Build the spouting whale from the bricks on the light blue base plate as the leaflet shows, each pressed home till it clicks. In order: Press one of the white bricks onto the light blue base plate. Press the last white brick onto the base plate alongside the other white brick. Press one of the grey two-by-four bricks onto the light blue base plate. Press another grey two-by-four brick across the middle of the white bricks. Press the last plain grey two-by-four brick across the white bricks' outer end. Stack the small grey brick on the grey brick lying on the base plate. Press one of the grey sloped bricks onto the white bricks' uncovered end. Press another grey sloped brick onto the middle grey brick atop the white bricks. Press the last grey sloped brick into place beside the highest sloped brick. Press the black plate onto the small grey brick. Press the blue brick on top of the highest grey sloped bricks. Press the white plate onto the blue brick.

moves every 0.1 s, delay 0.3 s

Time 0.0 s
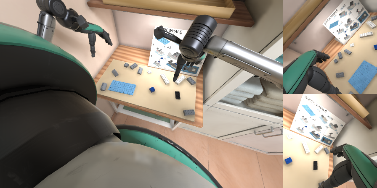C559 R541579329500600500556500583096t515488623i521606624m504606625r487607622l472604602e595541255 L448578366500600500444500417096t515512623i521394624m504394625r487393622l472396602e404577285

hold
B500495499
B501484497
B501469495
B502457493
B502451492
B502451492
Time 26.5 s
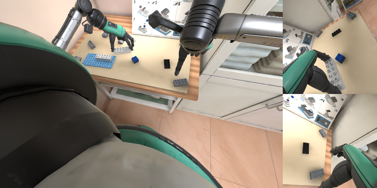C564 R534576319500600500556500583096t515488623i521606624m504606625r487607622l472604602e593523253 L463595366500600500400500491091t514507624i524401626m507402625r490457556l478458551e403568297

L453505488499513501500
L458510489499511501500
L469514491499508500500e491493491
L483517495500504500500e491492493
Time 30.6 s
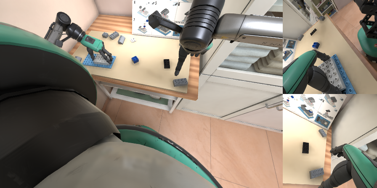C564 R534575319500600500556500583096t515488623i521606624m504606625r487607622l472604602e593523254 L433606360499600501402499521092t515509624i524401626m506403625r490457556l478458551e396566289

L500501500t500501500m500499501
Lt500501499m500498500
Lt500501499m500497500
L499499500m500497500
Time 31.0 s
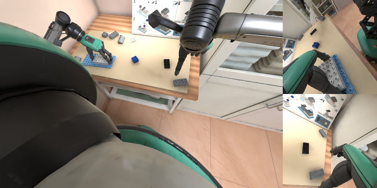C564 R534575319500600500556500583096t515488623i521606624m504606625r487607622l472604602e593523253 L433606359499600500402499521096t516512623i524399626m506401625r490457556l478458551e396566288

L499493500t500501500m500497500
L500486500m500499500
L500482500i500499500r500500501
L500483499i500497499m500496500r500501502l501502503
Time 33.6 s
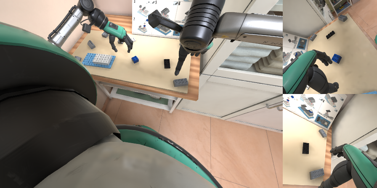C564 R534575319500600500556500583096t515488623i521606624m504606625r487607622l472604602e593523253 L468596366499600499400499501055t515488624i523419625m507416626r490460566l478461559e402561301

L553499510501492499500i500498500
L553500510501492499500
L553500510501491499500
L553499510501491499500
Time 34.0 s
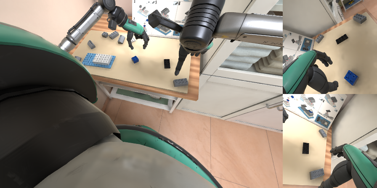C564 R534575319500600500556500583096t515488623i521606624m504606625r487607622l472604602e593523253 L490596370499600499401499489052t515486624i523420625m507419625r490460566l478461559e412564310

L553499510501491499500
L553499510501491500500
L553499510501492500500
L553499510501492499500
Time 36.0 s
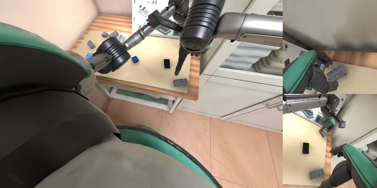C564 R534575319500600500556500583096t515488623i521606624m504606625r487607622l472604602e593523253 L557603383500600500412500453046t515484624i523422625m506422625r490460566l478461559e469565322

Lt500497500i500505500m500505500
Lt500497500i500504500m500505500
Lt500496500i500504500m500505500
Lt500496500i500504500m500505500
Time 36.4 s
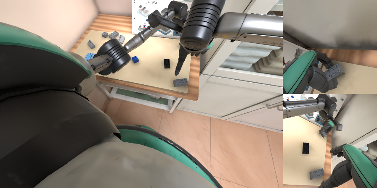C564 R534575319500600500556500583096t515488623i521606624m504606625r487607622l472604602e593523253 L557608383500600500412500453037t515480624i523428625m506429625r490460566l478461559e470567321

Lt500496500i500504500m500505500
Lt500501500i500502500m500499500
L500499500t501484496i499507498m499507497r500500498l501499499
L500496500t503468489i498514495m499514493r500500497l501499498
L500491500t504459483i498519493m499520491r500500497l501499497
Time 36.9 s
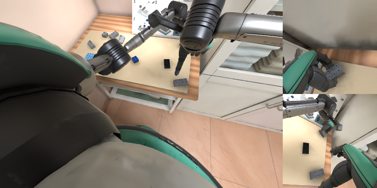C564 R534575319500600500556500583096t515488623i521606624m504606625r487607622l472604602e593523253 L557607383501600500412500453029t515478624i524433625m507434626r490460566l478461559e470567321

L500485500i498519493r500500497
L500484499t504460483i497520493m499520491r500500497l500500498
L500489499i497520493r500500497l500500498
Lr500500497l500500498
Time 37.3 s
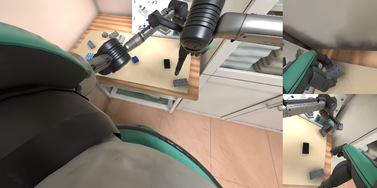C564 R534575319500600500556500583096t515488623i521606624m504606625r487607622l472604602e593523253 L557606383501600500412500453026t516475624i523434625m506435625r490460564l479460557e470566321

hold
Lr500499497l500499498
L498498500
L492490499500499500500
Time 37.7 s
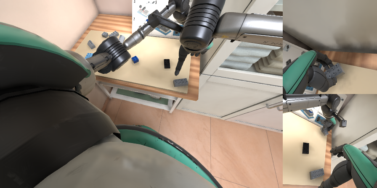C564 R534575319500600500556500583096t515488623i521606624m504606625r487607622l472604602e593523253 L557601383501600500412500453025t515475624i523435625m506435625r490460560l479460555e470565322

L483483498500497500500r499499498l500499498
L468483496500495500500
L455489495499493500500
L448495494499491500500r500498499
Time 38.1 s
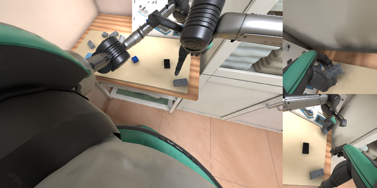C564 R534575319500600500556500583096t515488623i521606624m504606625r487607622l472604602e593523253 L555600383500600500412500452025t515475624i524435625m506435625r490459558l479459553e468565322

L447499494499491500500
L447501494499491500500
L447501494499492500500
L447500494499492500500
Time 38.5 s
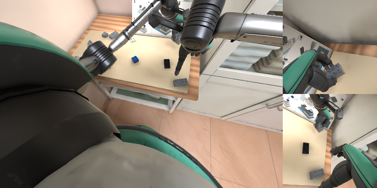C564 R534575319500600500556500583096t515488623i521606624m504606625r487607622l472604602e593523253 L539595381501600500417501444025t515475624i524435625m506435625r490458556l478458551e453569321

L447500494499491500500
L447500494499491500500
L447501495499491500500
L447501495499491500500
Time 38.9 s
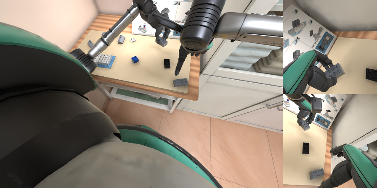C564 R534575319500600500556500583096t515488623i521606624m504606625r487607622l472604602e593523253 L517595379502600500425501434025t515475624i524435625m506435625r490457556l478458551e432571316

L447501494499491500500
L447500494499491500500
L447500494499492500500
L448500495499492500500e477501467
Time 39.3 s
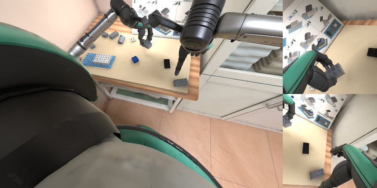C564 R534575319500600500556500583096t515488623i521606624m504606625r487607622l472604602e593523253 L495595376502600500434501425025t515475624i524435625m506435625r490457556l478458551e413567308

L448500495499491500500e486511465
L447500495500491501500
L446501494500491501500
L446501494499491500500
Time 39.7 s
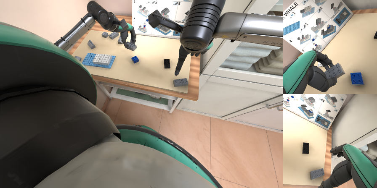C564 R534575319500600500556500583096t515488623i521606624m504606625r487607622l472604602e594523253 L473595374503600499443501418025t515475624i524435625m506435625r490457556l478458551e399563296

L446501495499491500500
L446501495499491500500
L447501494499491500500
L447501494500491500500
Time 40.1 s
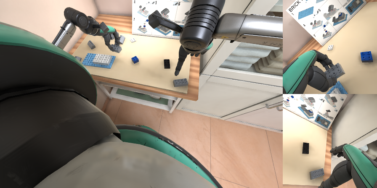C564 R534576319500600500556500583096t515488623i521606624m504606625r487607622l472604602e593523253 L451595372504600500455501411025t515475624i524435625m506435625r490457556l478458551e396569281

L448503495500492501500
L454508495500492501500
L463512496500494500500
L477516497500496500500
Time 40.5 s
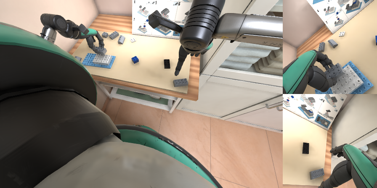C564 R534576319500600500556500583096t515488623i521606624m504606625r487607622l472604602e593523253 L429595369504600500467501406025t515475624i524435625m506435625r490457556l478458551e395572270

L489517499
L496510500
L499505500
hold
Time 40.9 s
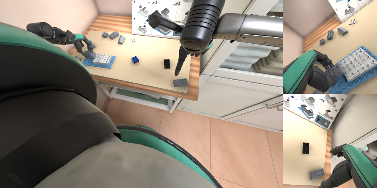C564 R534576319500600500556500583096t515488623i521606624m504606625r487607622l472604602e594523253 L413600368504600500475501403025t515475624i524435625m506435625r490457556l478458551e396574264

hold
L501503499500499505500
L502505498501499509500
L502507498502499511500
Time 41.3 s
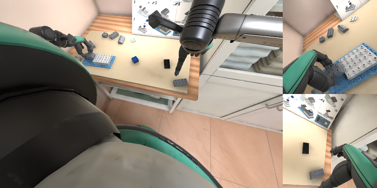C564 R534576319500600500556500583096t515488623i521606624m504606625r487607622l472604602e593523253 L412602368504600500475501403025t515475624i524435625m506435625r490457556l478458551e396574263

L502508498502499510500
L502508498
L501508498499500503500
L501509498
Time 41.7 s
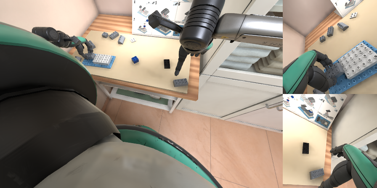C564 R534576319500600500556500583096t515488623i521606624m504606625r487607622l472604602e593523253 L412603368495600503477501403025t515475624i524435625m506435626r490457556l478458551e396574263

L501510498
hold
hold
L502514497500501508500
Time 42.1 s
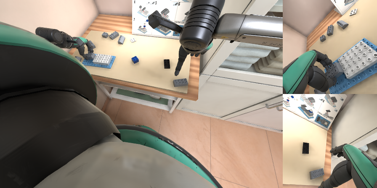C564 R534576319500600500556500583096t515488623i521606624m504606625r487607622l472604602e593523254 L412603368490599504477501403025t515475624i524435625m506434626r490457556l478458551e396574262

L504518497501502514500
L504519496501502511500
L502520497
hold
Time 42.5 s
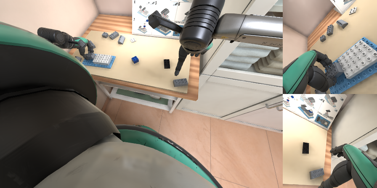C564 R534576319500600500556500583096t515488623i521606624m504606625r487607622l472604602e593523254 L412603368484598506477502403025t514475624i523435624m506435626r490457556l478458551e396574262

hold
L502519497498501507500
L503519496500501514500
L504519495501501517500
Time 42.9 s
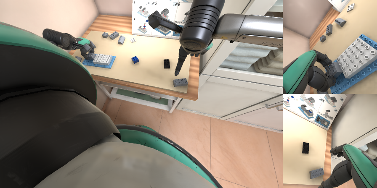C564 R534575319500600500556500583096t515488623i521606624m504606625r487607622l472604602e593523254 L413604368478597508476503403025t513474624i523435624m505434626r490457556l478458551e396573262

L504518495501501516500
L502518496499501510500e498498498
L501518496e498498498
hold
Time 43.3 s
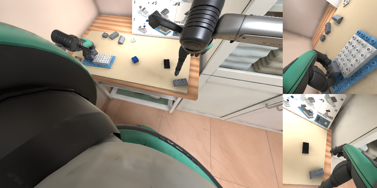C564 R534576319500600500556500583096t515488623i521606624m504606625r487607622l472604602e593523254 L413604368461591512476502403025t513474624i523434624m505434626r490457556l478458551e395573262

L500518496
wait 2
L500510497t504479494i499510497m500511495
L501504498t501500500i500501500m500501500
L501503499t500501500i500499500m500499500
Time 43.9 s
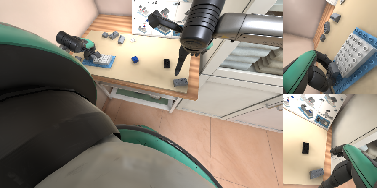C564 R534575319500600500556500583096t515488623i521606624m504606625r487607622l472604602e593523254 L413604368456589513475502403025t512474624i523434625m505434626r490457556l478458551e395572262

L501502499499500501500t500502500i500499500m500499500
Lt500501500i500499500m500498500
L500501499499500499500t500502500i500498500m500498500
L498500500498500494500t502508500i500491500m500492499r500502504l500501503
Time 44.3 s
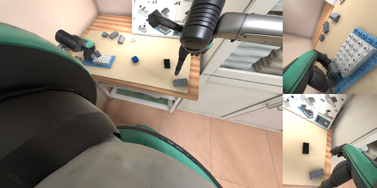C564 R534575319500600500556500583096t515488623i521606624m504606625r487607622l472604602e593523253 L413604367456589511475500403029t512476624i523432625m505432626r490457556l478458551e395572261

L497498501497500488500t502507500i501489500m501492499
L497497501497500484500t502504500i501494500m501495499r500502507l501502506
L497498501496500484500i501500501
L496498502496499484500t501499501r500500504l500500503
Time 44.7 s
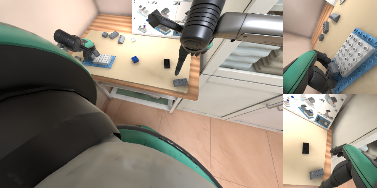C564 R534575319500600500556500583096t515488623i521606624m504606625r487607622l472604602e593523253 L413604366460591509475499403040t513481624i523426625m505427626r490458558l478459552e395572262

L496498502496499484500r500500502l500500502
L496499501496499484500r500500502l500500502
L496499501496500484500
L496499501497500484500r500500502
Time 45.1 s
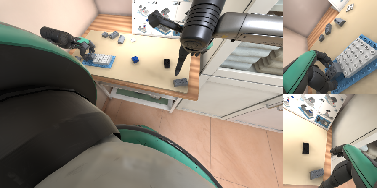C564 R534575319500600500556500583096t515488623i521606624m504606625r487607622l472604602e593523253 L413603367483598504476500403044t514483624i524423626m506424625r490459564l478460557e396573262

L496499502497499484500
L496499502496499484500
L496499501496500485500
L498499501498500490500
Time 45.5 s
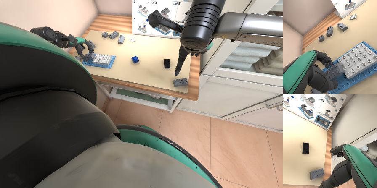C564 R534575319500600500556500583096t515488623i521606624m504606625r487607622l472604602e593523253 L412603367506600499476500403044t514482625i524424626m506424625r490459566l478461559e397574263

hold
hold
L500500499
hold
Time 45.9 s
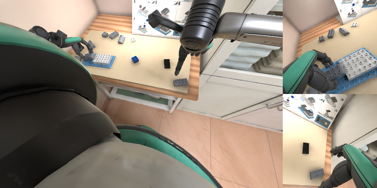C564 R534575319500600500556500583096t515488623i521606624m504606625r487607622l472604602e594523253 L412603368524597495477501403044t514482625i524424626m506424625r490459566l478461559e398576266

hold
L500500498t501494500i500506500m500505500
L501500497500499501500
Li500507500m500505500
L500500499t500495500i500507500m500505500
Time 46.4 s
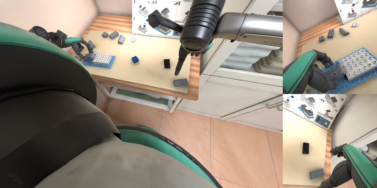C564 R534575319500600500556500583096t515488623i521606624m504606625r487607622l472604602e593523253 L412603368524597495477500403043t515482625i524424626m506424625r490459566l478461559e398576266

Lt500495500i500507500m500505500
Lt500499500i500502500m500505500
Lt500497499i499504499m500501500
L500499500t501482495i498511497m500507497r500500498l501500499
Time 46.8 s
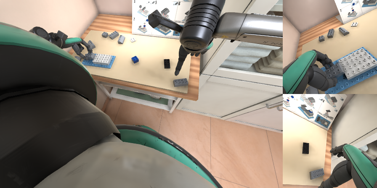C564 R534575319500600500556500583096t515488623i521606624m504606625r487607622l472604602e593523253 L412603367523597495478500403030t515476625i524432626m506431625r490459566l478461559e398576265

L498498500t503466488i497518494m500513494r500500497l501500497
L496496501500500502500t505457480i497523491m499519491
L498498500501500507500t506458481r500500497l501500497
L502500500503499513500r500500497e495494494
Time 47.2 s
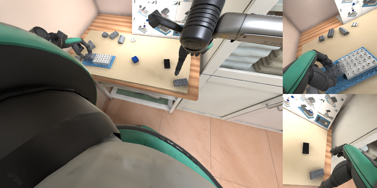C564 R534575319500600500556500583096t515488623i521606624m504606625r487607622l472604602e593523253 L411603367523597495478500403027t515475624i524434626m506433625r490459565l479461559e398576265

L504502499504499516500i496523491r500500497l500500498
L505501499504499515500r500500497l500500498
L503500499502499509500
Lr500499497l500499498
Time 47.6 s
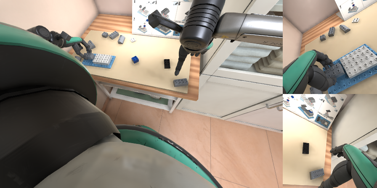C564 R534575319500600500556500583096t515488623i521606624m504606625r487607622l472604602e593523253 L411603367510599498479500402025t514474624i525434626m505433625r490460562l479460555e397575264

hold
hold
L501501500r499499498l500499499
L501502500501499499500
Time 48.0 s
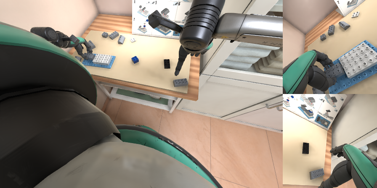C564 R534575319500600500556500583096t515488623i521606624m504606625r487607622l472604602e593523253 L411603367499600500479500402025t514474624i525434626m505433625r490459558l479460553e396574262

L501503500501498498500
L501503499501498498500r500498499l500499499
L501503499
L501502500
L501502500
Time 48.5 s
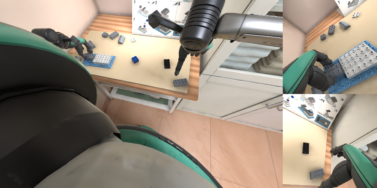C564 R534575319500600500556500583096t515488623i521606624m504606625r487607622l472604602e593523253 L412604367501600501481501402025t514474624i525434626m505433625r490458556l478459551e397574262

L501502500
L500502500
hold
hold
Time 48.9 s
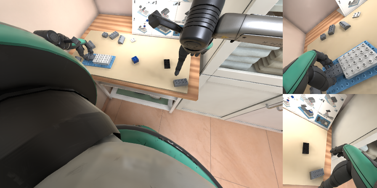C564 R534575319500600500556500583096t515488623i521606624m504606625r487607622l472604602e593523253 L412605367501600501482502402025t514474624i525434626m505433625r490457556l478458551e397575261

L500500499500499499500
L499499499
L499500500500499499500
L500501500
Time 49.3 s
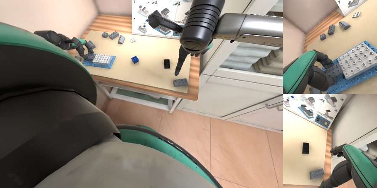C564 R534575319500600500556500583096t515488623i521606624m504606625r487607622l472604602e593523253 L412605367502600501482502402025t514474624i525434626m505433625r490457556l478458551e397575261

hold
L500501500
hold
hold
